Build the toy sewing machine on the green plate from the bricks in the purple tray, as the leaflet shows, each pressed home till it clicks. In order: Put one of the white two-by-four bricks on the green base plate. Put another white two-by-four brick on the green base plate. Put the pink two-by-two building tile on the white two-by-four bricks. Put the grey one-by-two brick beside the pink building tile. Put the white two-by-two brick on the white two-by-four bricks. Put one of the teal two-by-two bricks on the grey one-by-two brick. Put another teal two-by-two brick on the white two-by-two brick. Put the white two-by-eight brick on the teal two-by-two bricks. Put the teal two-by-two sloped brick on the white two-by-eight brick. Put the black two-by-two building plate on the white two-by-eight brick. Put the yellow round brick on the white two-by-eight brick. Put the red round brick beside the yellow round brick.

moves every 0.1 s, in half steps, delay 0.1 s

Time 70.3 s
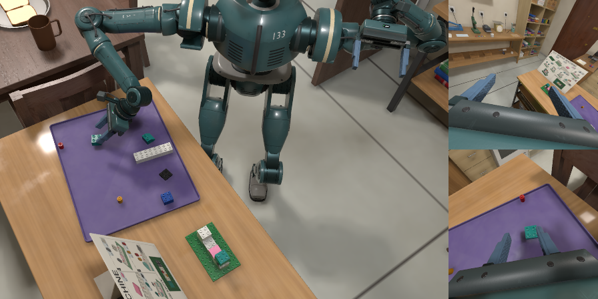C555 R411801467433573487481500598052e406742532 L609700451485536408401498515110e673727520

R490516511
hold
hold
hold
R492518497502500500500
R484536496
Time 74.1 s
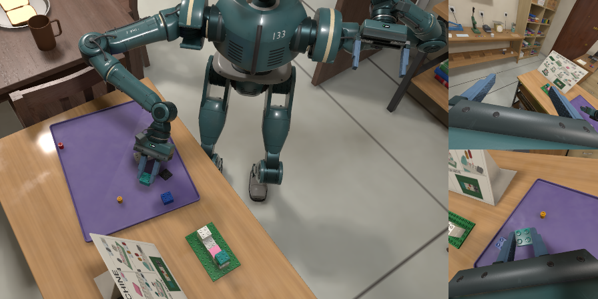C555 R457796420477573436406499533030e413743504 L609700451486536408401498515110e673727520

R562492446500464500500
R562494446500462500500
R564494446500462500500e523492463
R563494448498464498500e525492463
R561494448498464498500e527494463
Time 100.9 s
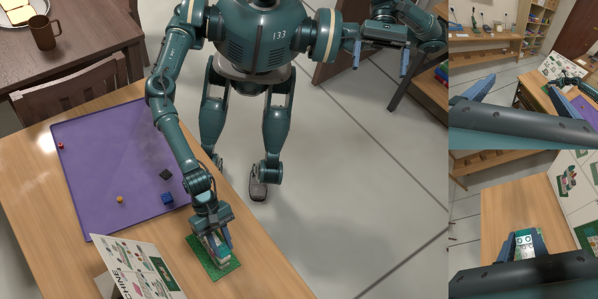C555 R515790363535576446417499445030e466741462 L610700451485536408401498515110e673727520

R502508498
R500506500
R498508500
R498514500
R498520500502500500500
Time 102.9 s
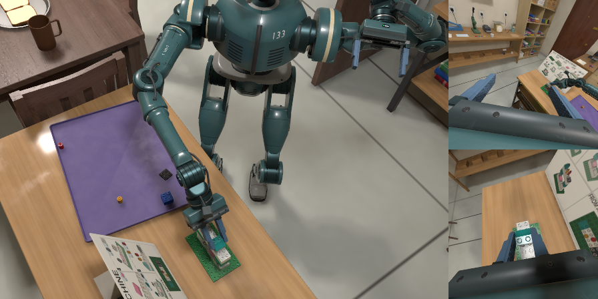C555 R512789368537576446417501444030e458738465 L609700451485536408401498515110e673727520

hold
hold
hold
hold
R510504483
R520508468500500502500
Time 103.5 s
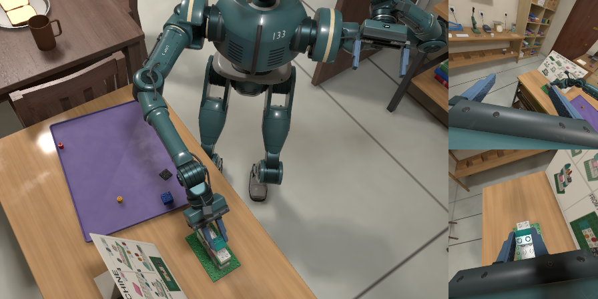C555 R512789368537575445417500445030e458738465 L609700451485536408401498515110e673727520

R520510474
R510508487
R503508494
R502508498
R500508500
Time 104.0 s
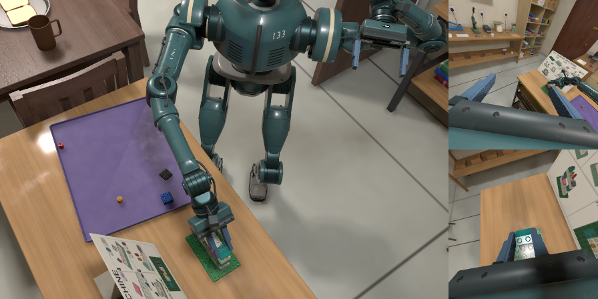C555 R515791363536576445417499444030e468741462 L609700451486536408401498515110e673727520

R498508500
R498510500
R500516500502500502500
R500522500504500503500
R500528500506500503500
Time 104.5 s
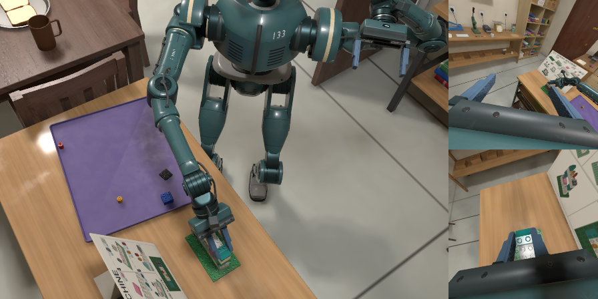C555 R515792363536576445417499444030e468742462 L609700451485536408401498515110e673727520

R500526500
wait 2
R500528500
hold
R500518502502500502500
R500508502500500500513
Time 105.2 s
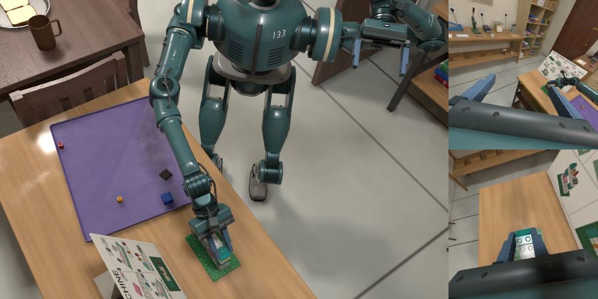C555 R515793363536576446417499444030e469742462 L610700452485536408401498515110e673727520

R500506502
hold
hold
R500494500
R497478504
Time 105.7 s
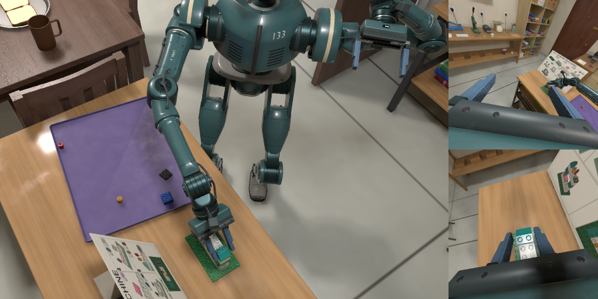C555 R515794363536576446417500444043e468742462 L609700451485536408401498515110e673727520

R492464511498498500500
R475470537498496500500
R457486565500494500500
R449498582500494500500
R448504586498494498509
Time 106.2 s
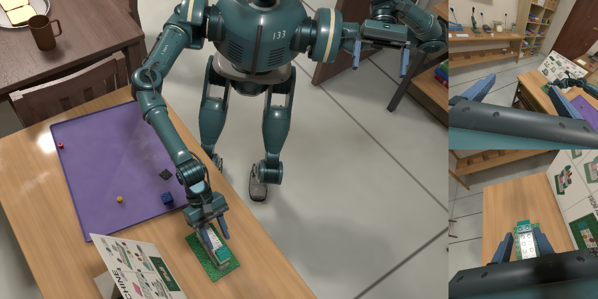C555 R510788371537576446418499442043e454737466 L609700451485536408401498515110e673727520

R448510586500492498500
R446512586500492500500e417492562
R448514586500492500500e422492568
R448514586500492498500e430498569
R446516586500492498500
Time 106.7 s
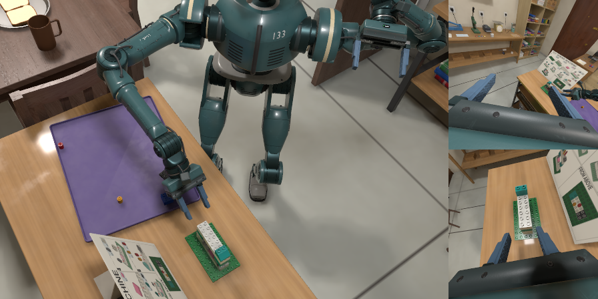C555 R496790395541575448422499437052e429733482 L609700451485536408401498515110e673727520

R446518586500492500500
R448520586500492500500
R448522584500492500500
R446522584500492500500
R446524584500492500500
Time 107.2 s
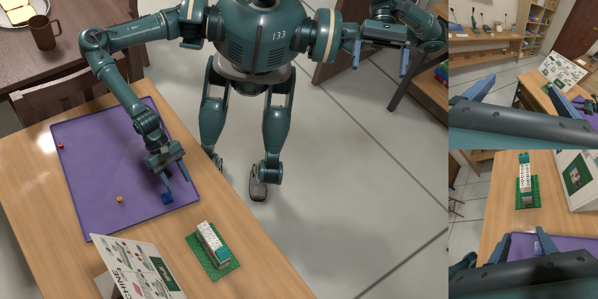C555 R481795418545574450426499432052e413736504 L609700451485536408401498515110e673727520

R451524580500494498500
R456528573500494498500
R469530550
R482528528500496500500
R492518511
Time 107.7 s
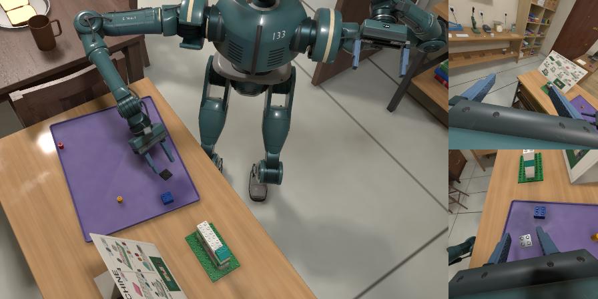C555 R469801438549573452430500429052e406740526 L609700451485536408401498515110e673727520

hold
hold
hold
R509524493
R516546488502502502500
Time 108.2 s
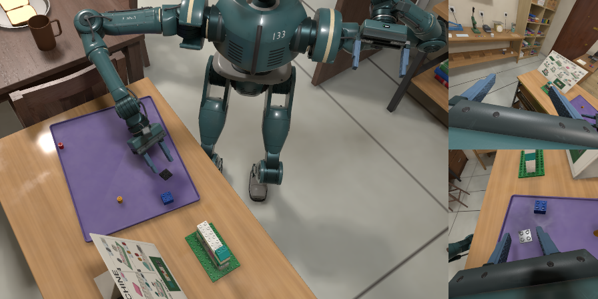C555 R468804439549573453431500428052e406740528 L609700451485536408401498515110e673727520

R511550491e506506467
R503540496e505504478
R500524500
hold
R500504500500500500500
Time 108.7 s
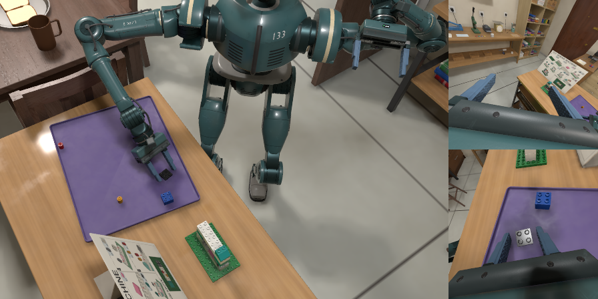C555 R470814438549574453430500428052e407742521 L609700451485536408401498515110e673727520

R500504500500500500460
R500504500500500500460
R498504498500500500460
R496504497500500502461
hold
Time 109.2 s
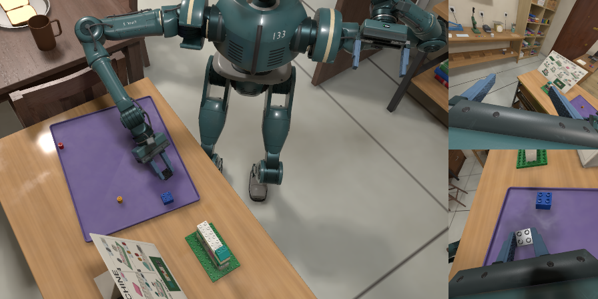C555 R470814438549573453431500428031e407742521 L610700451485536408401498515110e673727520

hold
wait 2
R500484498502502500500
R503462490
R519446464500504500500
R534446442500506500500
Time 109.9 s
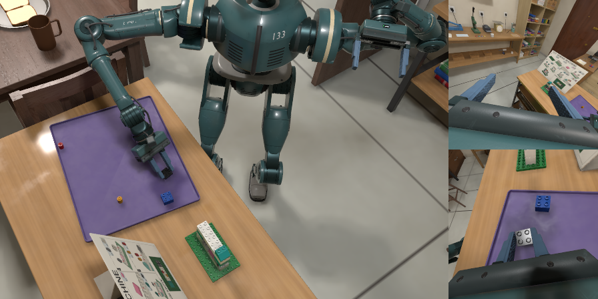C555 R471810437548574453430500429031e407741522 L609700451485536408401498515110e673727520

R544452425500508500500
R547458422498510500500
R547458420498510500500e535478422
R547462418500510500500
R550466416500510500500
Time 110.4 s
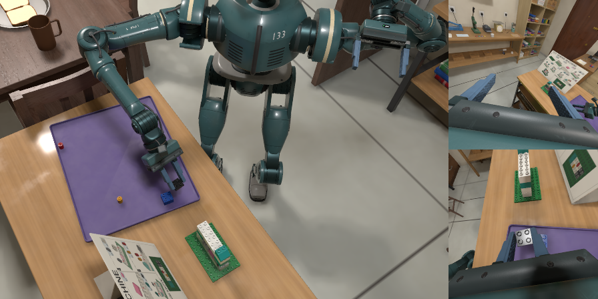C555 R482797417545574449425500434030e414737503 L609700451486536408401498515110e673727520

R549468418498510500500
R547468418498508500500
R548472416498508498500
R547480418500510498500e567490436
R542490425500510500500
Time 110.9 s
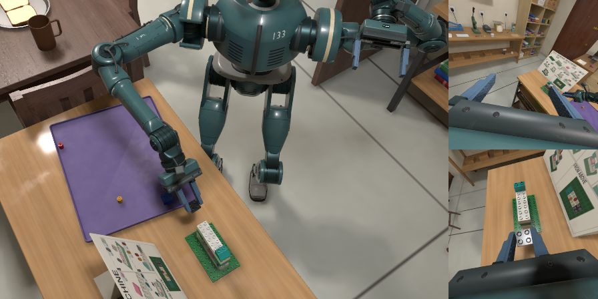C555 R495789394540574446420500441030e429734483 L609700451486536408401498515110e673727520

R529506451
R513524478
R501520492498502500500
R498508498
hold
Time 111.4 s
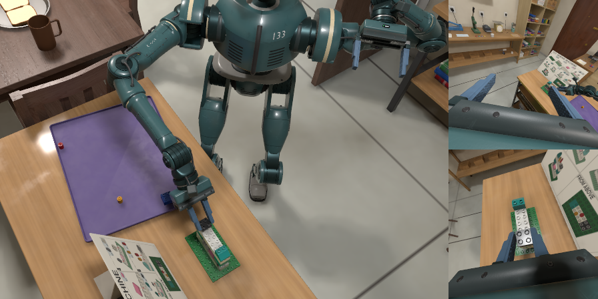C555 R502790382538573443417500445031e439735474 L609700451486536408401498515110e673727520

hold
hold
hold
R500506502
R500512502
R500512500
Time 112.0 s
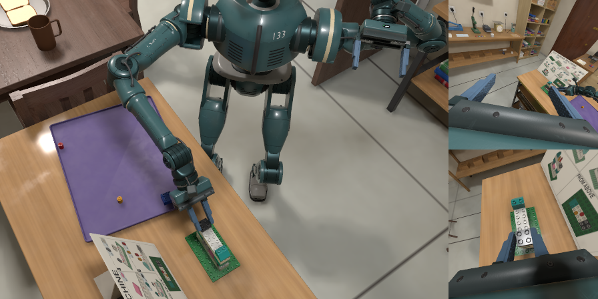C555 R502791383537573443417500445031e439735474 L609700451485536408401498515110e673727520

R500508500
R502506500
R500506500
R500508500502500500500
R500512500
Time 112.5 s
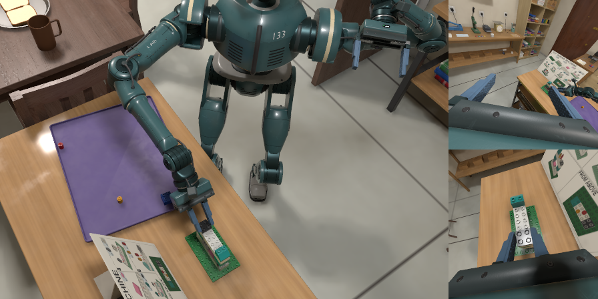C555 R502793383538573443417500445031e439736474 L609700451485536408401498515110e673727520

R500518500502500502500
R500522500504500503500
hold
hold
hold
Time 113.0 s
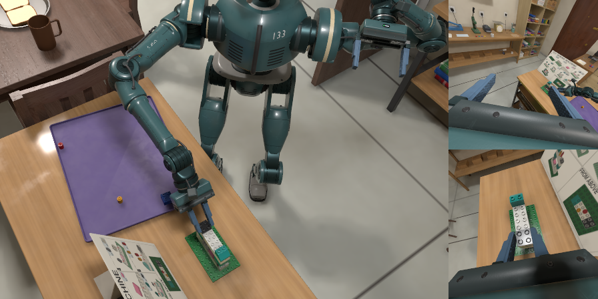C555 R502794383537574444416500445031e440737474 L609700451485536408401498515110e673727520

R500508500
R500502500500500500510
hold
R500500500
hold
R500496500
R500486500
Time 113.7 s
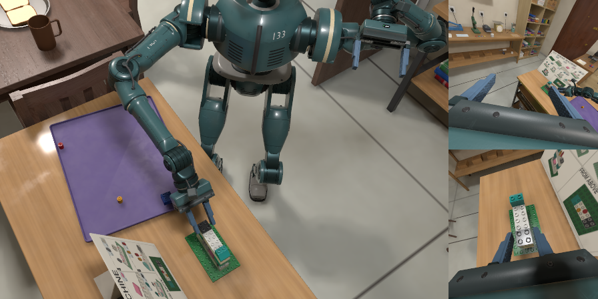C555 R502794383537574444416500445041e440737474 L609700451485536408401498515110e673727520

R500474500
R500478500
hold
R500498500
R500500500500500500472
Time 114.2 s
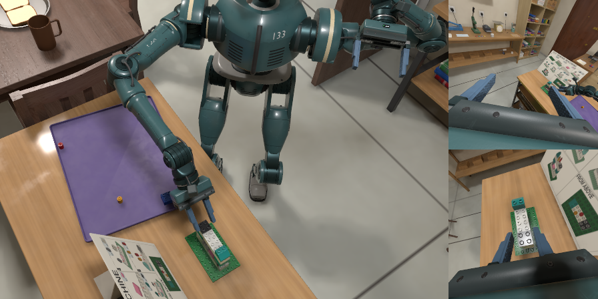C555 R502790383537574444416500445041e439735474 L609700451485536408401498515110e673727520

hold
R500500500
hold
hold
hold
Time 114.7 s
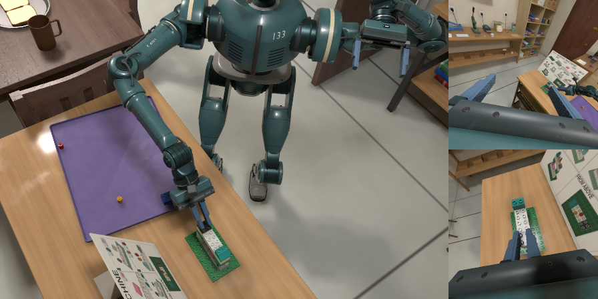C555 R502790383537574444416500445013e439735474 L609700451485536408401498515110e673727520

hold
R500506500
R500514500
R500522502
R500524502502500502500
R497528504506500503500
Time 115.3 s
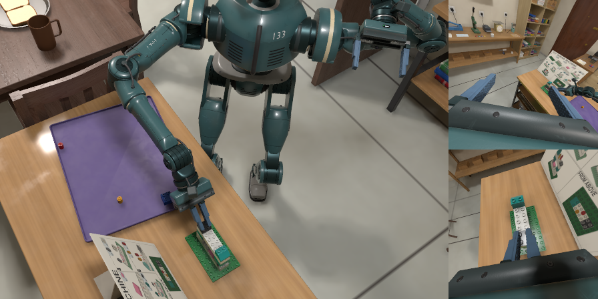C555 R502792383537573443416500445013e440736474 L609700451485536408401498515110e673727520

R497538506507500505500
R497540506507500505500
hold
hold
R497520504504500501500
R498500502502500500523
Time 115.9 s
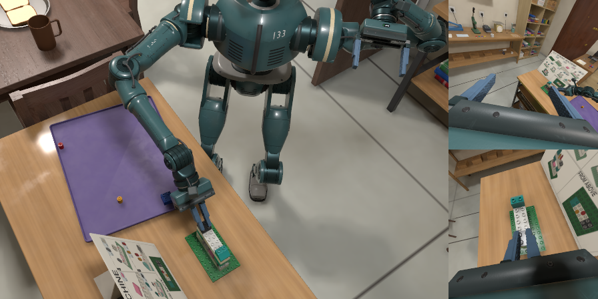C555 R502792383537574443416499445013e440736474 L610700452485536408401498515110e673727520

R494478503502502500500
R483460508500504500500
R452468524498506498500e459472533
R420492538498510498500e439484552
R403506544498514498500
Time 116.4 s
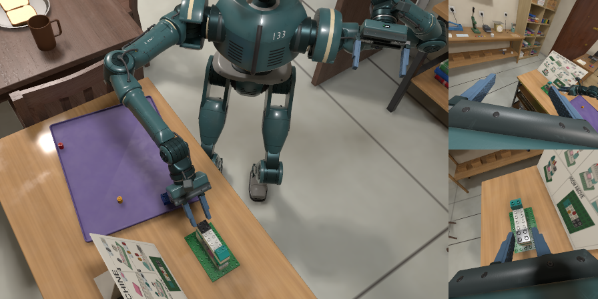C555 R497787385536573442415500447036e435732478 L610700451485536408401498515110e673727520

R401512545498514500500
R403518546498514500500
R403522546498514500500
R403524546498514500500
R403524546498514500500e460510571
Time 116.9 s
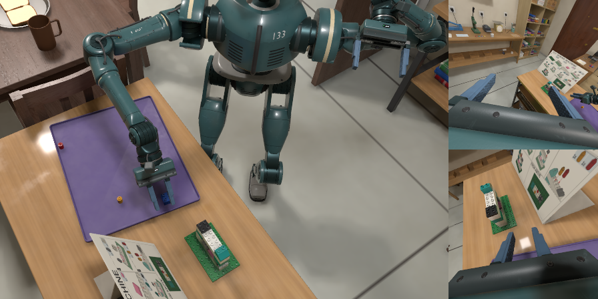C555 R470790398528571436409500459036e418734496 L609700451485536408401498515110e673727520

R403526546498514500500e466504570
R405528546498514500500
R408530542498514498500
R414532539498514498500
R440534528498510500500
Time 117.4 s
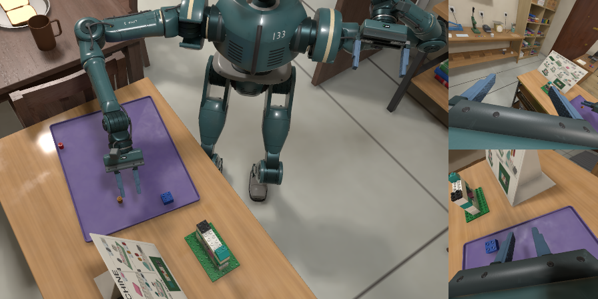C555 R444798410520570431404500472036e409737516 L609700451485536408401498515110e673727520

R468532516
R487522506500502500500
hold
R500500500
hold
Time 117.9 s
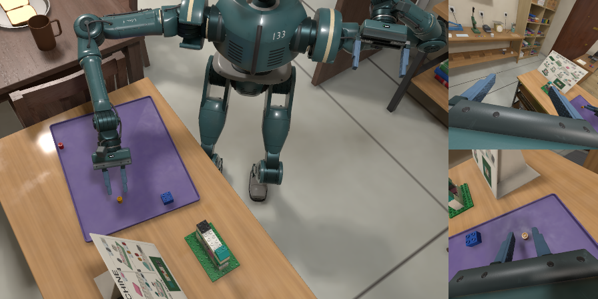C555 R435804415517569429403500477036e407739521 L609700451485536408401498515110e673727520

R500502498
R504516488
R504532482500500502500
R504538486
R501532496
R498518500
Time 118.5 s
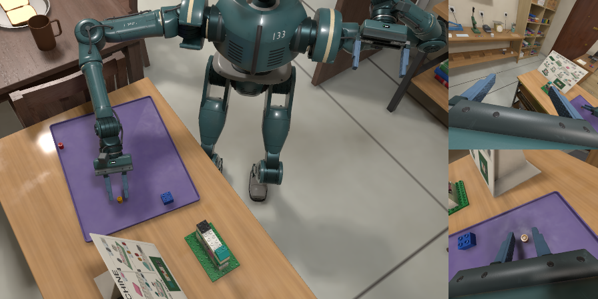C555 R436810412517569430403500477036e408741517 L609700451485536408401498515110e673727520

hold
hold
R500498500500500500464
hold
hold
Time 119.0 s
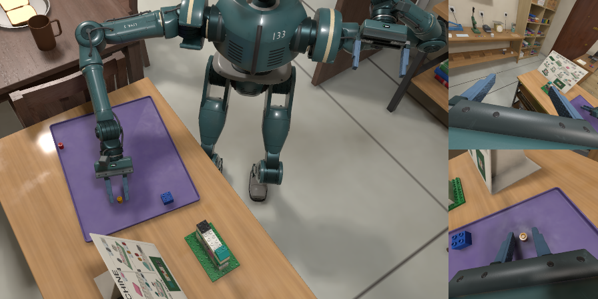C555 R436812412517569429403499477034e409742516 L609700451485536408401498515110e673727520

hold
hold
hold
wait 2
R504480499
R511458495500498500500
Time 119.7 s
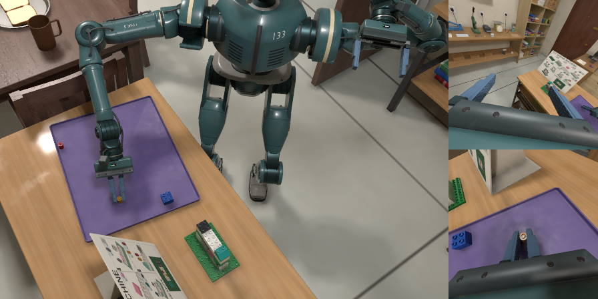C555 R436812412517569429403500477014e409742516 L609700451485536408401498515110e673727520

R537450481500494500500e502480484
R563454466500492500500
R578458458500490500500
R582460457500488500500
R584464457500488500500
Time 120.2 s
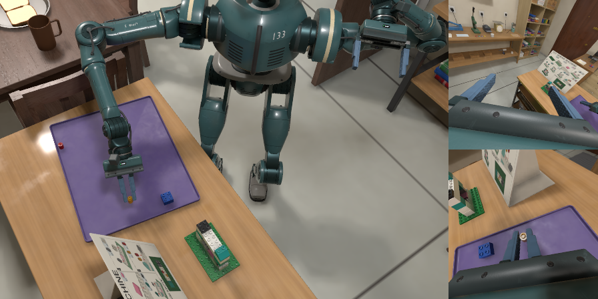C555 R448800405520569430404499471014e411738510 L609700451485536408401498515110e673727520

R587466455500488500500e533484438
R587468455500488500500e537484436
R587470455500488500500e540486439
R587472455500490498500e544486441
R587474455500490500500
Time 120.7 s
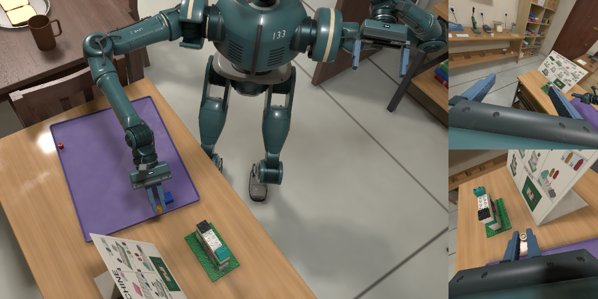C555 R472791393528569433408499460014e420734493 L609700451486536408401498515110e673727520

R589474455498488500500
R589476455500488500500
R587480453500488500500
R587484453500488498500
R584496457500490498500
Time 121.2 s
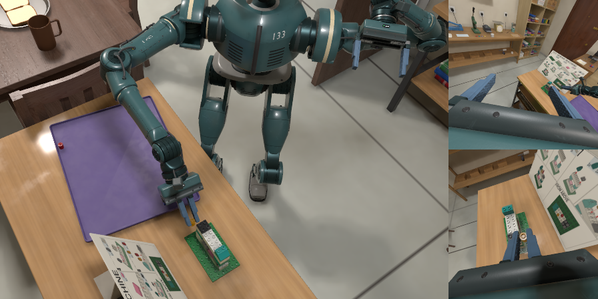C555 R496784380535569437413500451014e436733477 L609700451486536408401498515110e673727520

R576506462498492500500
R545522478498494500500
R515534492
R498524498
hold
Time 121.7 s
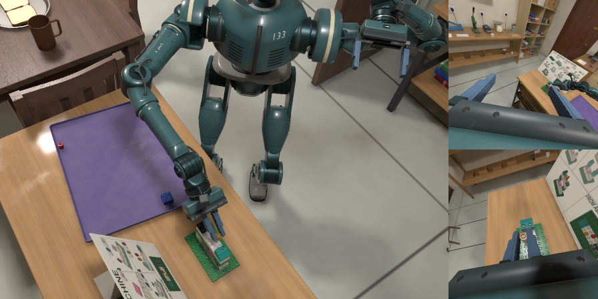C555 R512787372540569440417500445014e450738468 L609700451485536408401498515110e673727520

hold
hold
R498506500500500502500
R498510500
R500510500
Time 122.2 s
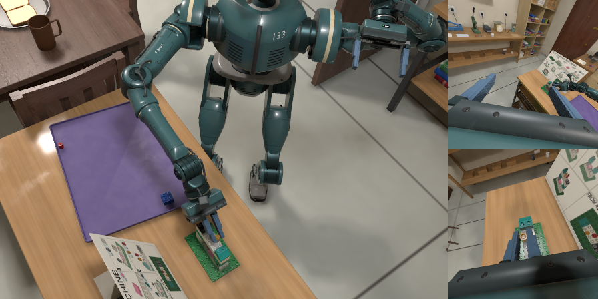C555 R511789372540569439417499445014e450738468 L609700451485536408401498515110e673727520

R500508500
R500508500
R500508500
R500510500502500502500
R500512500
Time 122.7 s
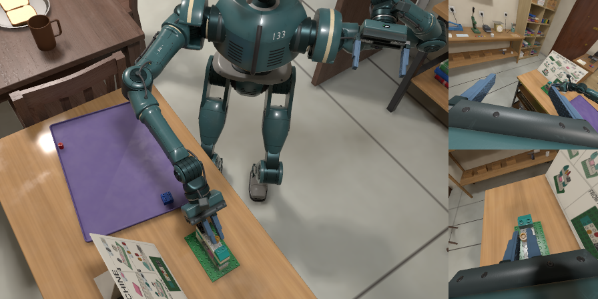C555 R511791372540569439417499445014e450740468 L609700451485536408401498515110e673727520

R500514500
R500516500
R498514502504500503500
R498514502504500503500
hold
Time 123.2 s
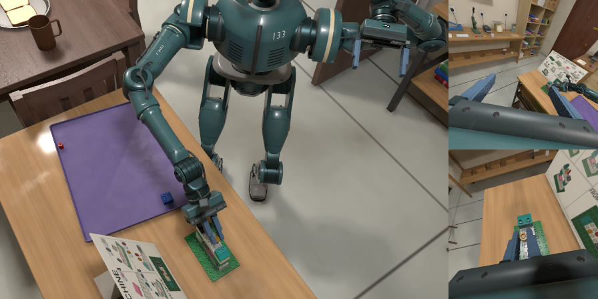C555 R511792372539569440417499445014e450740468 L610700451485536408401498515110e673727520

hold
R500508500502500500500
R500502500500500500513e500492500
hold
hold
hold
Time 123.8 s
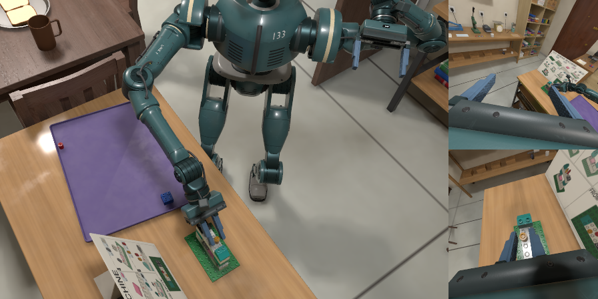C555 R511792372539569439417499445027e450739468 L609700451485536408401498515110e673727520

R500496502
R496480503500502500500
R485464510500506500500
R456470528500516500500
R427486547500524500500
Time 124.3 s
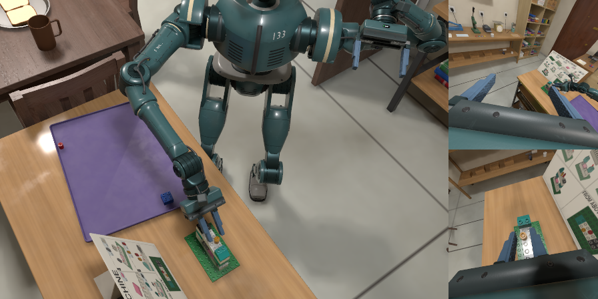C555 R508787374537569438415499448027e448736469 L610700451485536408401498515110e673727520

R414496555500528500500
R412502557502530500509
R409504559502530500500
R409506559500530500500
R409508559500530500500e446502559
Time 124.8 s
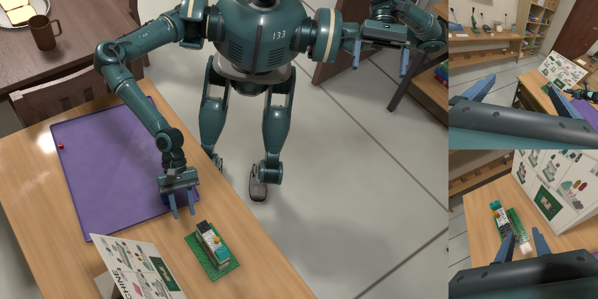C555 R485787390519569430404499473036e430730482 L609700451485536408401498515110e673727520

R409510560502530500500
R409508560502530500500
R409508560500530500500
R409510560500530500500e460510569
R409512560502530500500e467508568
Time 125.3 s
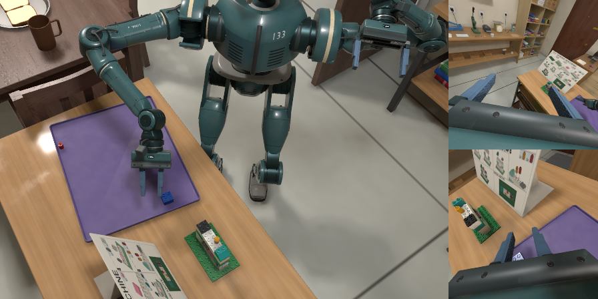C555 R460789406499569428400500501036e415733500 L609700451485536408401498515110e673727520

R409512560502530500500e470510571
R409512560502530500500e475514569
R409512560500532500500e478510572
R411512563500532500500
R411512563502530500500
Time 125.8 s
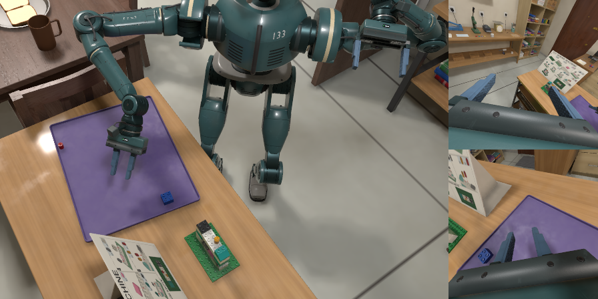C555 R435792423479569431405500530036e407735520 L609700451485536408401498515110e673727520

R411512563502530500500
R411514563500530500500
R411514563500530500500
R411514565500530500500
R411514565500530502500
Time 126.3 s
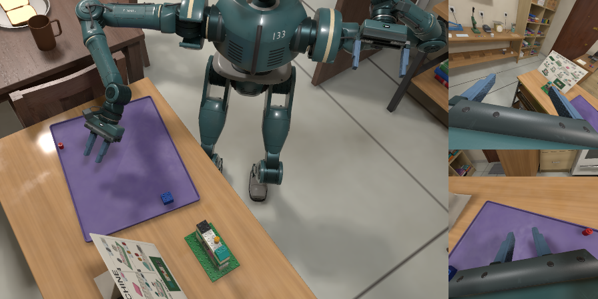C555 R411795441461570440417500555036e405739539 L609700451485536408401498515110e673727520

R413516565500530500500
R413516563500530500500
R417518562502530500500e510510544
R424518556500526500500
R446522539500518500500
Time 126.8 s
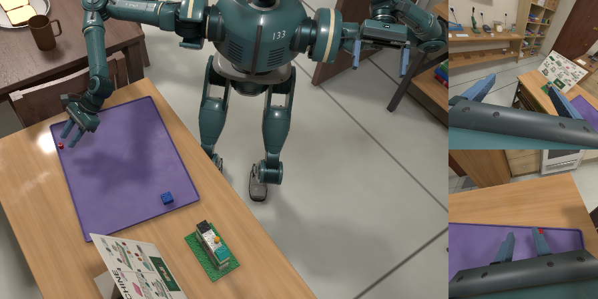C555 R387800458445570454435500576036e407741554 L609700451485536408401498515110e673727520

R471526524502512500500
R489516509
hold
R500500500
R500500500
R498504500
R493516495
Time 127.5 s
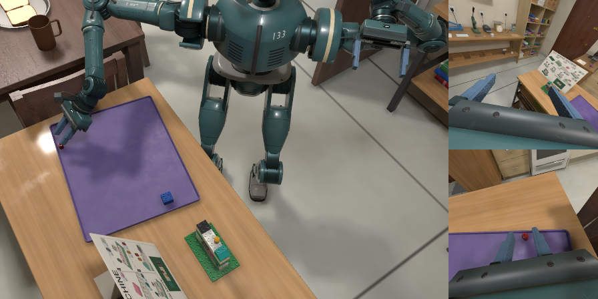C555 R381804462442570458441500581036e407742557 L609700451485536408401498515110e673727520

R487530490498502500500
R491534493
R499530496
R500518500
hold
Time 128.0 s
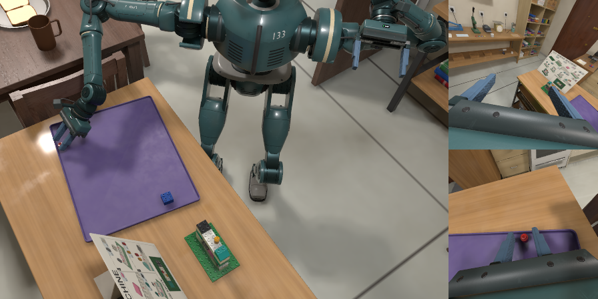C555 R379811461442570458442500581036e407741552 L609700451485536408401498515110e673727520

hold
R500500500500500500464
hold
hold
hold
